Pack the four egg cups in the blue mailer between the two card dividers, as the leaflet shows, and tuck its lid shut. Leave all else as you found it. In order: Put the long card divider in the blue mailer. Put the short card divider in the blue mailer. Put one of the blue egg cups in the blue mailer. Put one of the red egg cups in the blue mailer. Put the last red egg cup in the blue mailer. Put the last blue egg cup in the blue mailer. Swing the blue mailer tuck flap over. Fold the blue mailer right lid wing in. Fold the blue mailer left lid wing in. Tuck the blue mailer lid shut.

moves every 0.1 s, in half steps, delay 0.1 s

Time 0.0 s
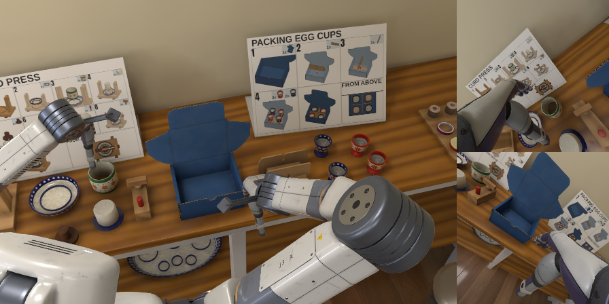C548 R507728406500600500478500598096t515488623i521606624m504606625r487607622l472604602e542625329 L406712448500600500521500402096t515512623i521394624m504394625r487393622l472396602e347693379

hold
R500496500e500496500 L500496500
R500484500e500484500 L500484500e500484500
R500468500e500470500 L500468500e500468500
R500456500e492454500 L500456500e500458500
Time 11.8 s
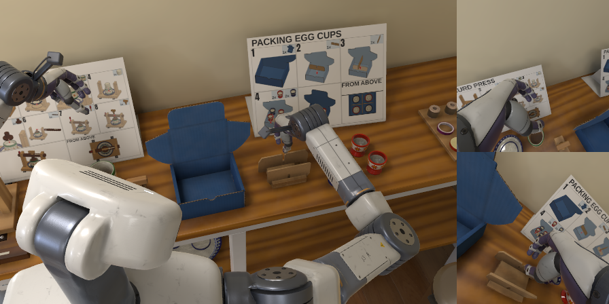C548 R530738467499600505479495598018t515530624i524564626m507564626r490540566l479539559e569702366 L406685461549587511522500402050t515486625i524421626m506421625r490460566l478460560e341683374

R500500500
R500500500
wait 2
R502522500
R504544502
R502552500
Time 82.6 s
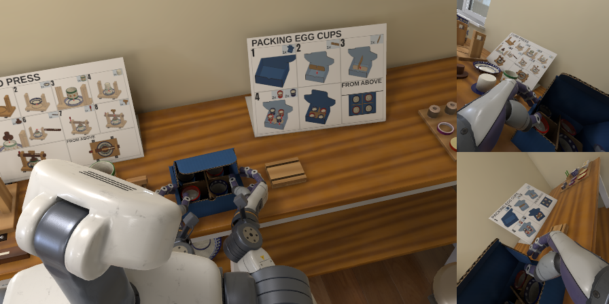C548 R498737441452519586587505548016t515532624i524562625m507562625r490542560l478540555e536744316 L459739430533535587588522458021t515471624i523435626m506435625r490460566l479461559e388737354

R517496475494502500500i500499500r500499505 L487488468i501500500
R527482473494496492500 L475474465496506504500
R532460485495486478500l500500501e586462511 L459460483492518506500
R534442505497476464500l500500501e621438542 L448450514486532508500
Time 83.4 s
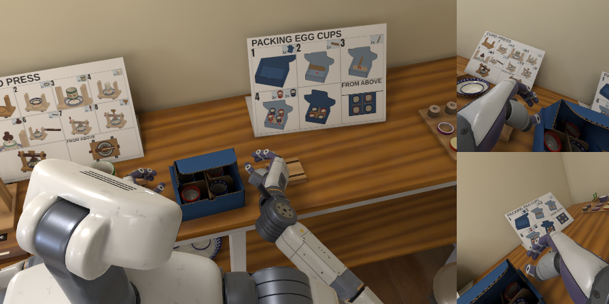C548 R508721441444544570570479569015t515532625i524561625m507562625r490540566l478539559e567725326 L445726432554552566567521428021t515471624i524435626m506435625r490460566l479461559e361726358

R481424543492462448500 L467482587476548515500e429400538
R473426545492462448500 L471494597476546515500e451400544
R467430543494464448500 L473498601476546515500e469398549
R461440529494464448500 L479498597478546513500e490398556
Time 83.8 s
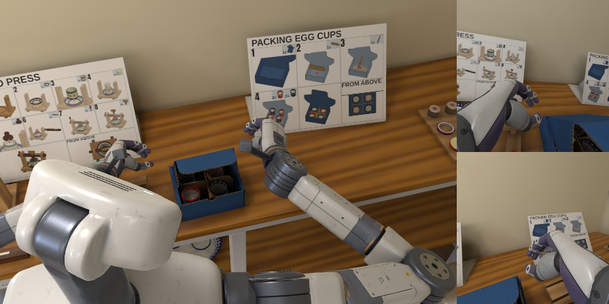C548 R504706449449568553537462585015t515532625i524561625m507562625r490540566l478539559e580703346 L439723449565568535537513408021t515471624i524435626m506435625r490460566l479461559e346706366

R450458510495466452500 L487500586478542513500e510410558
R444472494495466454500 L498506576482536511500e534440557
R431484480495466454500 L522520563488524506500e554484548
R425492470495464452500 L546538549494512504500
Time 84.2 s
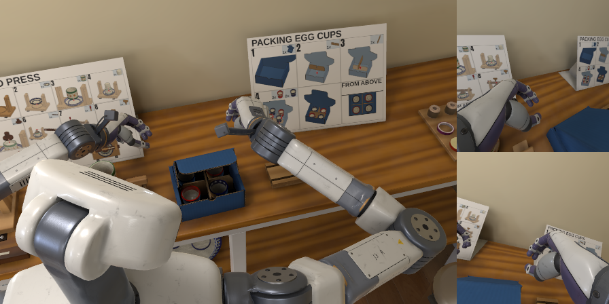C548 R494699450465585539501459591015t515532625i524561625m507562625r490540566l478539559e577692361 L437724465565576506508501400021t515471624i524435626m506435625r490460566l479461559e347688377

R419494462494464448500 L565550534
R423496462494466450500 L569550522
R435496468495470460500 L562546512
R451496475495478470500 L550536508
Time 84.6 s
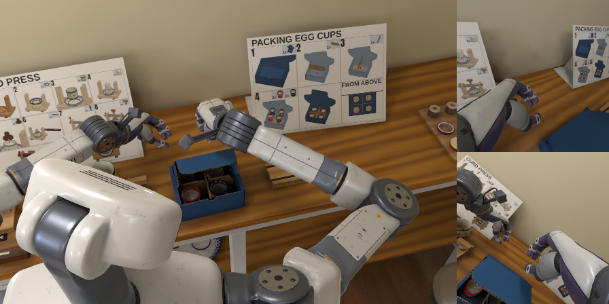C548 R478698443490595529464469588015t515532625i524561625m507562625r490540566l478539559e567687376 L450733471565576503504500400021t515471624i524435626m506435625r490460566l479461559e361692385

R476498487498488484500 L528522505
R492500496 L510508502
R500500500500500500500
hold
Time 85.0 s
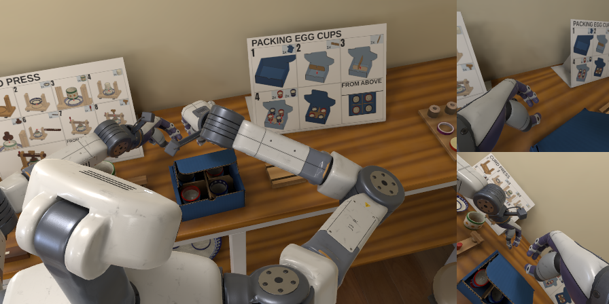C548 R474698440497596527455474585015t515532625i524561625m507562625r490540566l478539559e562685382 L455736472564576503505500400021t515471624i524435626m506435625r490460566l479461559e367695387

L500500500
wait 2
R502522490508498504500t500494500i500507500m500506500 L512516498
R501540482516496510500t500486500i500515500m500515500 L526530493500498500500
R502532484 L534540491500496500500e524520501
